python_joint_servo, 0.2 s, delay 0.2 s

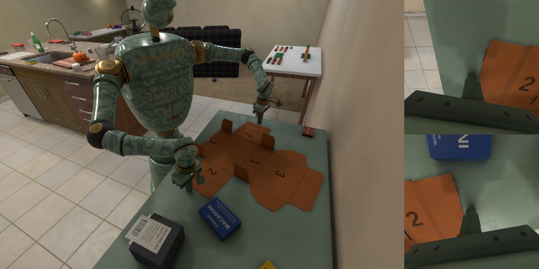R joints 75 35 -77 81 103 -104 -112, 551 -215 17, -1 -1 -100, 17 -99 1, 0. L joints 76 67 -87 102 103 -88 -109, 453 377 16, 0 -1 -100, 16 -99 1, 0. Torso joints 288. Base. Camera 960 -458 638, -62 50 -60, 65 76 -5
right.servo_j([1.307, 0.603, -1.347, 1.412, 1.796, -1.815, -1.957])
right.gripper.move(0.000)
left.servo_j([1.332, 1.177, -1.518, 1.784, 1.804, -1.533, -1.903])
left.gripper.move(0.000)
torso.move(0.288)
base.move(0.000, 0.000, 0.000)

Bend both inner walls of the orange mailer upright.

right.servo_j([1.293, 0.591, -1.347, 1.393, 1.779, -1.800, -1.971])
left.servo_j([1.312, 1.168, -1.519, 1.768, 1.781, -1.506, -1.916])
